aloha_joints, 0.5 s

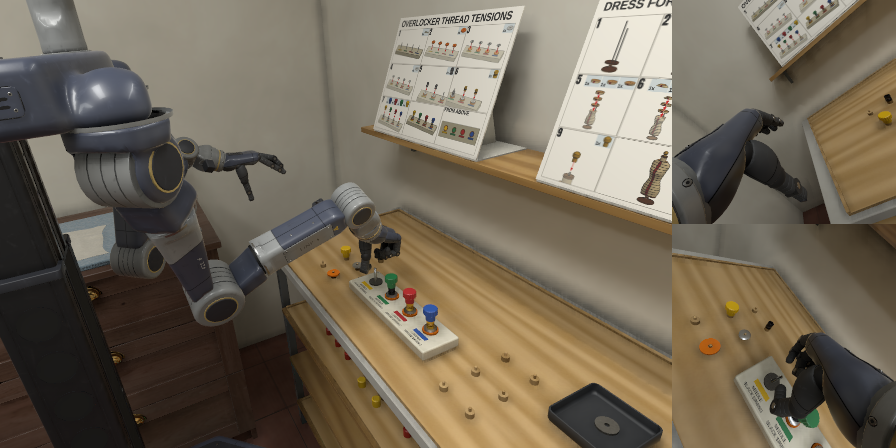R joints -49 27 48 89 3 -76 -30, 521 -37 78, -1 8 -100, 86 50 3, 22, tips 16 21 106, 17 73 107, 7 43 74, -10 40 66, -22 40 59. L joints 22 -7 30 127 52 -72 -43, 399 351 201, 50 0 -87, -87 0 -50, 96, tips 15 12 123, 21 -106 124, 4 -106 125, -13 -107 122, -28 -104 102. Torso joints 588. Base. Camera 93 -819 589, 36 84 -41, 90 -43 -8
[0.383, -0.121, 0.518, 2.221, 0.900, -1.258, -0.753, 1.00, 0.015, 0.012, 0.123, 0.021, -0.106, 0.124, 0.004, -0.106, 0.125, -0.013, -0.107, 0.122, -0.028, -0.104, 0.102, -0.850, 0.472, 0.836, 1.556, 0.051, -1.321, -0.529, 0.23, 0.016, 0.021, 0.106, 0.017, 0.073, 0.107, 0.007, 0.043, 0.074, -0.010, 0.040, 0.066, -0.022, 0.040, 0.059, 0.588, 0.000, 0.000, 0.000]

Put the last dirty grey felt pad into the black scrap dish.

[0.383, -0.120, 0.518, 2.221, 0.900, -1.259, -0.753, 1.00, 0.015, 0.012, 0.123, 0.021, -0.106, 0.124, 0.004, -0.106, 0.125, -0.013, -0.107, 0.122, -0.028, -0.104, 0.102, -0.880, 0.425, 0.879, 1.466, 0.080, -1.192, -0.550, 0.23, 0.016, 0.021, 0.106, 0.017, 0.073, 0.107, 0.007, 0.043, 0.074, -0.010, 0.040, 0.066, -0.021, 0.039, 0.059, 0.588, 0.000, 0.000, 0.000]
